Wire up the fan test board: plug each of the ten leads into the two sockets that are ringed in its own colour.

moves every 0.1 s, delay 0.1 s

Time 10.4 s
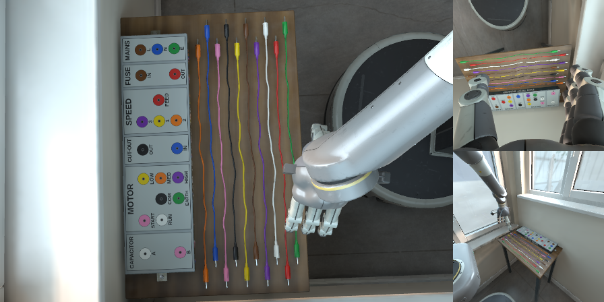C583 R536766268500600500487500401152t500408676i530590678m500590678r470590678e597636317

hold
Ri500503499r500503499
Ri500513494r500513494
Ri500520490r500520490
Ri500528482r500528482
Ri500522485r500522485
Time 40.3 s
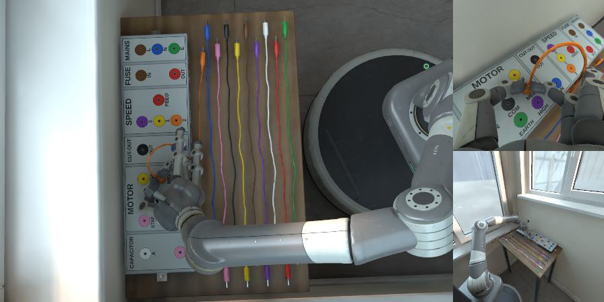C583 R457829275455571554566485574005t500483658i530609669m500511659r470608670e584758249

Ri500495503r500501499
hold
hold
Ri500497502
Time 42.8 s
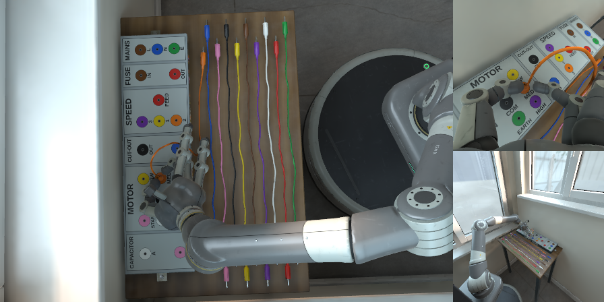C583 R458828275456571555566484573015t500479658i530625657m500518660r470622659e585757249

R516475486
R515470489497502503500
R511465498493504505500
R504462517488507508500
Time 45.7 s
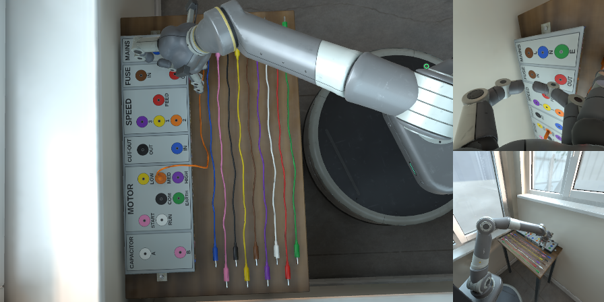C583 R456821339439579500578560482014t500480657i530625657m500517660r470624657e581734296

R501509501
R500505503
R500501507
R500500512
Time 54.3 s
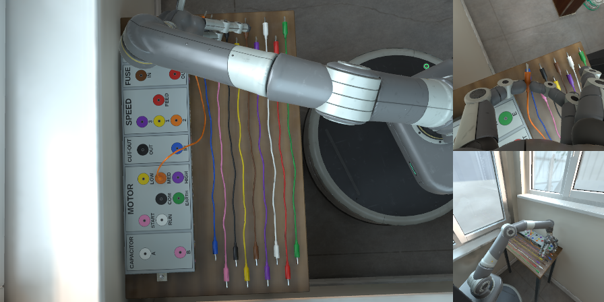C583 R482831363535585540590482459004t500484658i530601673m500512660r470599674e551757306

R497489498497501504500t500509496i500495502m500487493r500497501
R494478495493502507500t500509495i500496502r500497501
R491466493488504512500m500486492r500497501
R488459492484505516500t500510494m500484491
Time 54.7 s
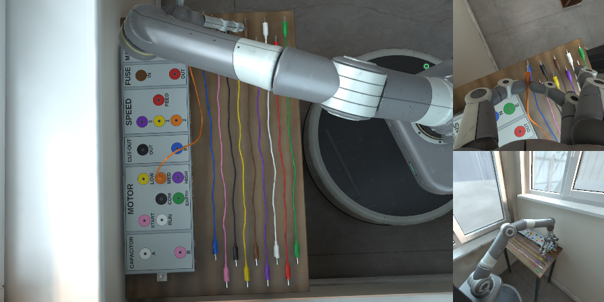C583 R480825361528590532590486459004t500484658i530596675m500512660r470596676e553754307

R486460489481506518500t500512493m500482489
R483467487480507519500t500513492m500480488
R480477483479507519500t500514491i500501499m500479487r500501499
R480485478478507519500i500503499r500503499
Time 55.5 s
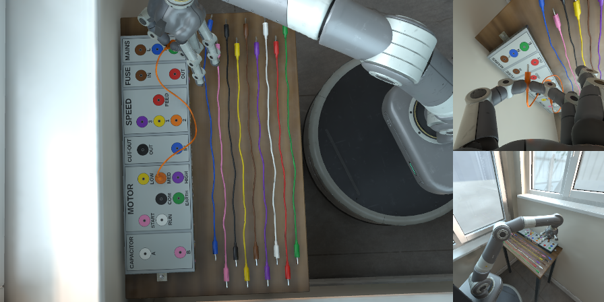C583 R466806340474591468581503442004t500484659i530599674m500512660r470599674e574737320

R504501462476506516500t500517489m500476484
R504502460475505515500
R503501456475504515500t500517488i500499501m500474482r500499501
R503503455477504514500
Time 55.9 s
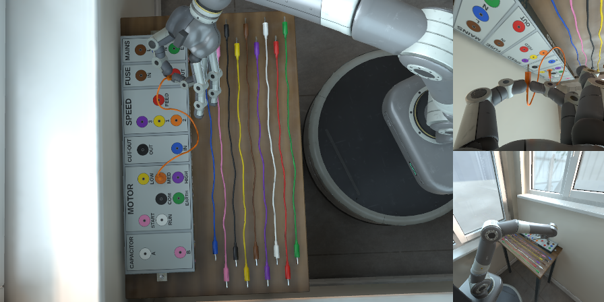C583 R467805321452566442576499435004t500484659i530600674m500512660r470600674e585731320

R503510462483503510500
R502517472489502506500t500518487i500497501m500473481r500498501
R501524485494501503500
R501527495t500516489i500496502m500476484r500496502
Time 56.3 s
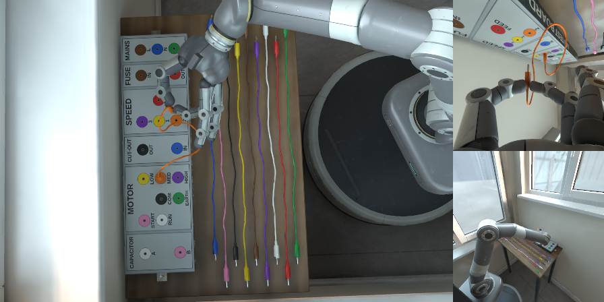C583 R468811309443549433574495433004t500484659i530597675m500512660r470598675e586731320

R501528499t500513491i500494503m500481488r500493503
R500527500t500510494m500486492
R500523500i500497501r500497501
R500517500i500500499
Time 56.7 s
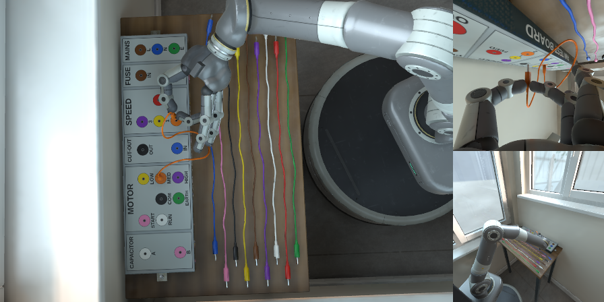C583 R468822309444548433574494433004t500484659i530592678m500512660r470592677e582733321

R501508500i500502499r500502499
hold
R500500500
hold
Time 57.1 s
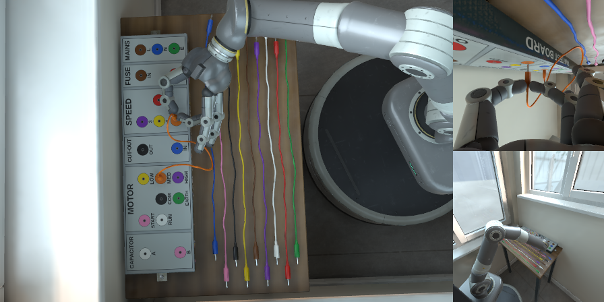C583 R468825309443548433574494433004t500484659i530594677m500512660r470593677e580734321

hold
hold
R501501499501500502500
R501502499502500503500
R500502499502500502500
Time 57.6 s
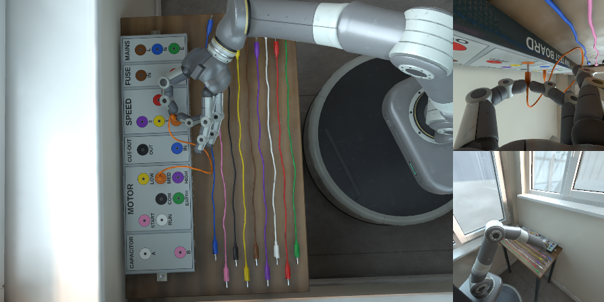C583 R468825308443548433574496433004t500484659i530594677m500512660r470594677e580734321

R499503500
R500503500
R500503500
hold
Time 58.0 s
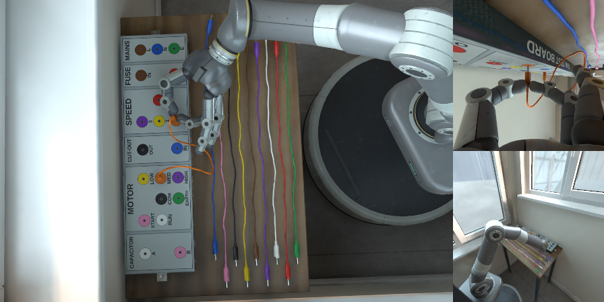C583 R468827308442548434574498433004t500484659i530594677m500512660r470594677e580734321

Rt500511493i500501500m500484491r500501500
Rt500513491m500482489
Rt500514490m500479487
Rt500517488m500475483
R500502500t500519487m500473481
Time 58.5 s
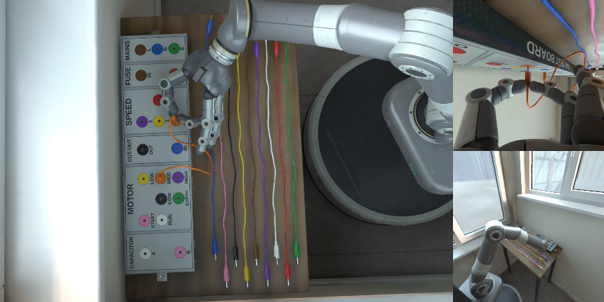C583 R468827308442548434574498433004t500484659i530595677m500512660r470595676e580734321

R500503500t500519486m500472480
R500504500
R500505500
R500506500
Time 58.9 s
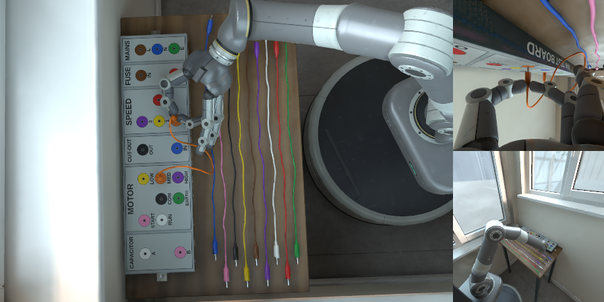C583 R468827308442548434574498433004t500484659i530595677m500512660r470595676e579734321

R500506500e499501504
hold
hold
hold
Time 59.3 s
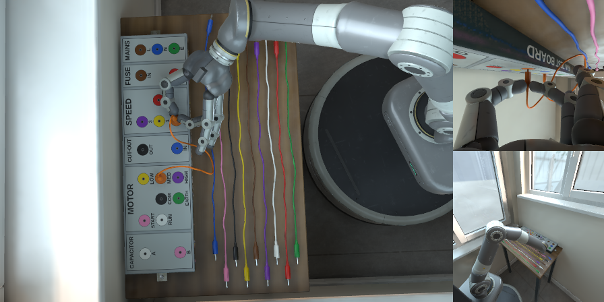C583 R468828308442548434574498433004t500484659i530595677m500512660r470595676e579734322

R500500500
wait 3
Rt500512492m500482489
Rt500502499m500496499
Rt500499500m500501500
Rt500497500m500503500
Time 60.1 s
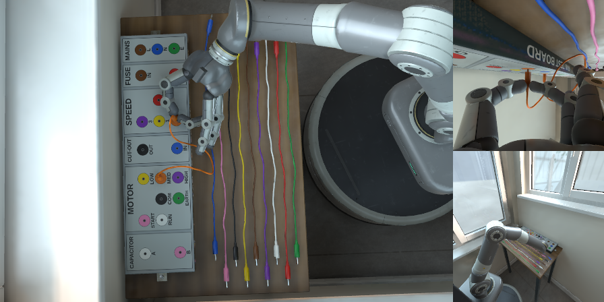C583 R468828308442548434574498433004t500484659i530595677m500511661r470595676e579734322

Rt500496500m500504500
Rt500496500i500504498m500505500r500504498
Rt500498499i500516491m500503500r500516491
Ri500517491r500520488
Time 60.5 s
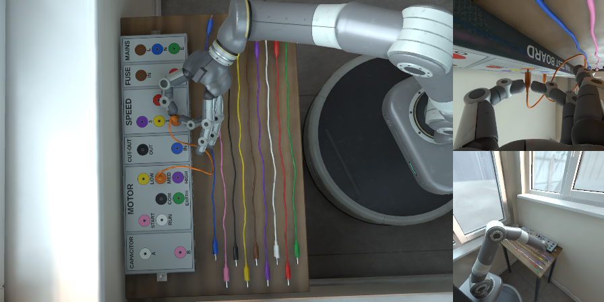C583 R468828308442548434574498433011t500481659i530597676m500516660r470596676e579734322

R500500499501500498500i500516490r500519488
R499499498503499493500t500501500i500514490r500514490
R498498497505498488500i500511491r500510492
R498498497505499486500i500512490r500507494
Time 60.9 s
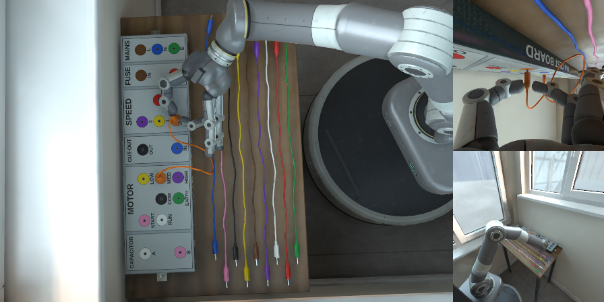C583 R468828308445552435575496434012t500481658i530613667m500516660r470617663e579734321

R498497497506499487500i500505496r500505496
R498496497506499487500i500503497
R498497498505499489500i500501499
R499499499503500494500
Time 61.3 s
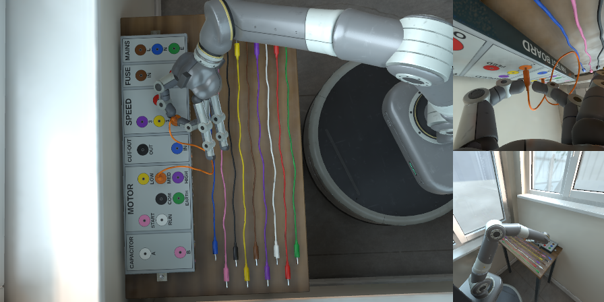C583 R467827307460569440574485434012t500481658i530623658m500516660r470625657e577735317

hold
hold
Rt500500499
Rt500505500m500494500
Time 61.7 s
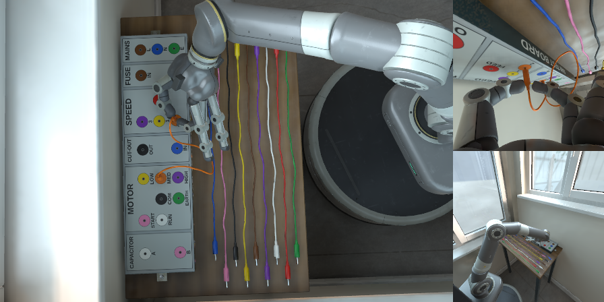C583 R467827307462571441573484434012t500481658i530625657m500516660r470625657e577735317

R499499499
R499500498t500500499
R499501498t500502498m500496498
R500503499t500511493i500497503m500483489r500495504
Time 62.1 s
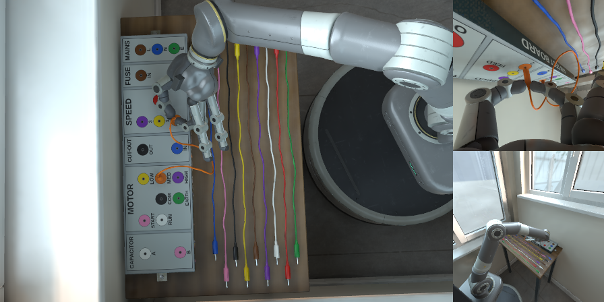C583 R467827306462571441573484434006t500483658i530625657m500512661r470625657e577735317

R500504500t500519488i500493506m500473480r500493506
R500506500t500523485i500493506m500468474r500493506
R500508499i500492506r500492506
R501510499i500492506r500492506
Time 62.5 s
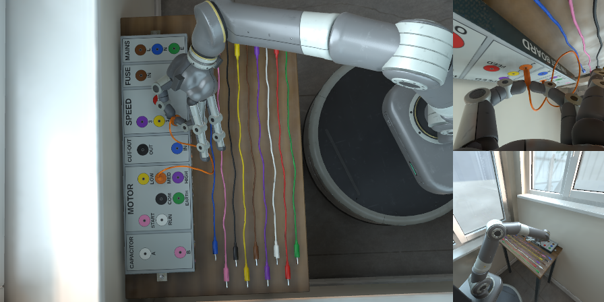C583 R466827307461571441573485434005t500484657i530618662m500512660r470618662e576736317

R501512499i500492506r500492506
R501514499i500492505r500492505
R501515499i500492505m500467475r500492505
R501512498i500493504r500492505
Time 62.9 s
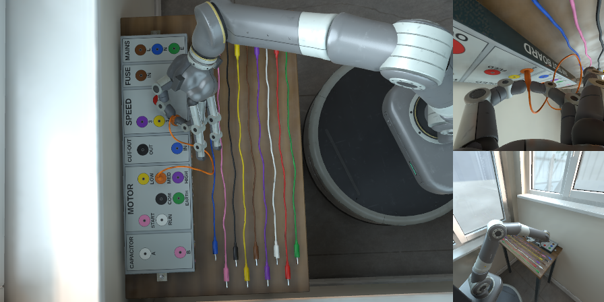C583 R466829307461571441573485434005t500484657i530609669m500512660r470608669e576736317

R501513498i500492504r500492505
hold
Ri500494503r500496502
Ri500494503
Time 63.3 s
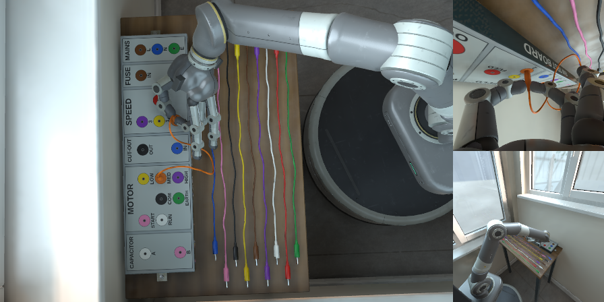C583 R466829307461571441573486434005t500484657i530600674m500512660r470600675e576736317

R501510498
R501504498r500499500
R502500498t500514492i500499500m500478487
R502499498t500503498i500502499m500496498r500501500
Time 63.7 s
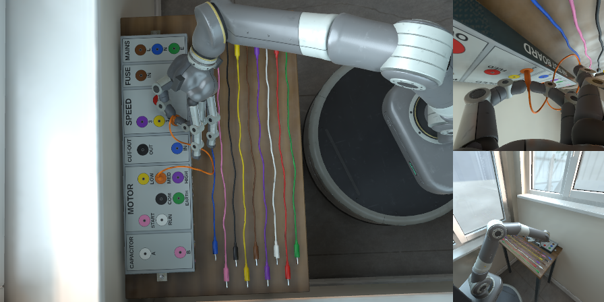C583 R466829307462571441573485434004t500484658i530595676m500512660r470598675e576736317

Rt500499500m500501500r500501500
Rt500498499m500503500
Rt500497499m500505500
Rt500497499
